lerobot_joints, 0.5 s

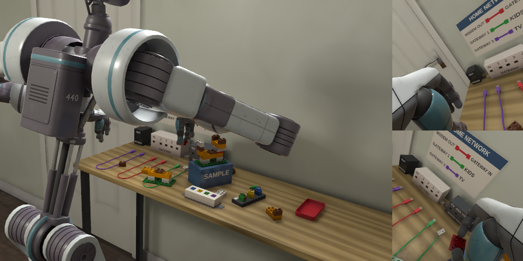R joints 78 27 -82 114 32 -83 71, 616 83 946, -1 0 -100, 97 23 -1, 14, tips 24 34 133, 26 80 135, 9 56 80. L joints -11 75 -5 134 -1 -67 90, 507 454 925, 30 15 -94, -85 -41 -33, 30, tips 21 -33 153, 30 -83 155, 6 -83 155. Torso joints 529. Base. Camera -745 -894 1547, 79 53 -31, 57 -82 5
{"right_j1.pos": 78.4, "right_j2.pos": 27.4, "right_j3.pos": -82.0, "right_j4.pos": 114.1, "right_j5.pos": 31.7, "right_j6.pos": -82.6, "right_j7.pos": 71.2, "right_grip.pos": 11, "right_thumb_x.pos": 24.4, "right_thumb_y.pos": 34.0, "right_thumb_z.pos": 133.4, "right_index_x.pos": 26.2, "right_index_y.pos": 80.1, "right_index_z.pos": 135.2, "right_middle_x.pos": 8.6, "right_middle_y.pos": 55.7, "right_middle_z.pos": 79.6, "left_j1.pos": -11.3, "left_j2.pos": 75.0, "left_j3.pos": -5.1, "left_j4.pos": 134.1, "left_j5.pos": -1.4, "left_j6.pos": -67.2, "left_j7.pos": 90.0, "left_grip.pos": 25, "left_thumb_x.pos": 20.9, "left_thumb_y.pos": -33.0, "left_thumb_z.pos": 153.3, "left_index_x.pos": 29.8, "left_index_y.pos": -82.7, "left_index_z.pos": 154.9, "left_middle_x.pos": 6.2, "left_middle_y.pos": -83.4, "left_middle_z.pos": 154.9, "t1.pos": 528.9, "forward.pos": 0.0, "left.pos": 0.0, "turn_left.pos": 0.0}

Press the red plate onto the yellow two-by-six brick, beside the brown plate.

{"right_j1.pos": 71.6, "right_j2.pos": 25.2, "right_j3.pos": -87.7, "right_j4.pos": 114.2, "right_j5.pos": 21.8, "right_j6.pos": -81.8, "right_j7.pos": 76.7, "right_grip.pos": 0, "right_thumb_x.pos": 24.3, "right_thumb_y.pos": 36.1, "right_thumb_z.pos": 131.8, "right_index_x.pos": 26.9, "right_index_y.pos": 75.4, "right_index_z.pos": 133.3, "right_middle_x.pos": 8.6, "right_middle_y.pos": 55.7, "right_middle_z.pos": 79.5, "left_j1.pos": -11.3, "left_j2.pos": 74.9, "left_j3.pos": -5.1, "left_j4.pos": 134.1, "left_j5.pos": -1.4, "left_j6.pos": -67.2, "left_j7.pos": 89.9, "left_grip.pos": 25, "left_thumb_x.pos": 21.2, "left_thumb_y.pos": -33.0, "left_thumb_z.pos": 153.8, "left_index_x.pos": 29.8, "left_index_y.pos": -82.9, "left_index_z.pos": 154.9, "left_middle_x.pos": 6.3, "left_middle_y.pos": -83.6, "left_middle_z.pos": 155.0, "t1.pos": 529.1, "forward.pos": 0.2, "left.pos": 0.1, "turn_left.pos": 0.0}
